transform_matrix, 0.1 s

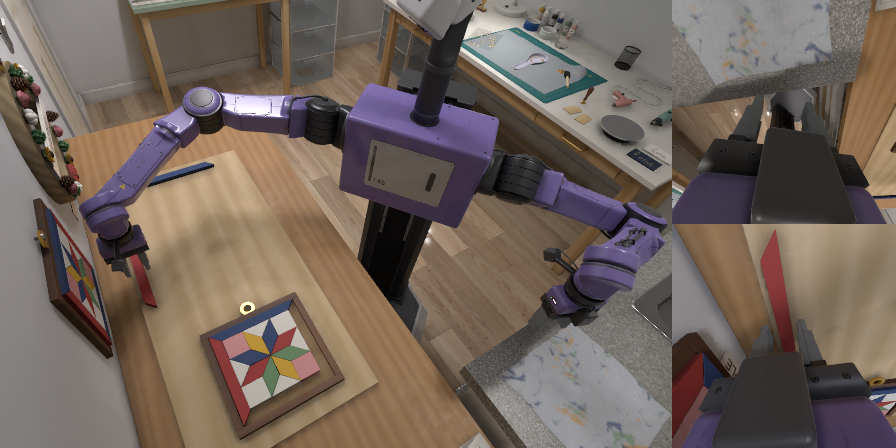R 508 -558 56, 0 1 -100, -79 62 1, 36. L 330 390 187, 0 0 -100, 53 -85 0, 55. Base. Camera 863 53 934, -61 -18 -77, -36 93 7
right matrix: -0.618 -0.786 -0.001 0.508 -0.786 0.618 0.011 -0.558 -0.008 0.007 -1.000 0.056; gripper: 0.036
left matrix: 0.849 0.528 0.001 0.330 0.528 -0.849 -0.001 0.390 0.000 0.001 -1.000 0.187; gripper: 0.055
base: 0.000 0.000 0.000

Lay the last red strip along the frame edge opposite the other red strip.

right matrix: -0.617 -0.787 -0.001 0.509 -0.787 0.617 0.010 -0.558 -0.007 0.007 -1.000 0.052
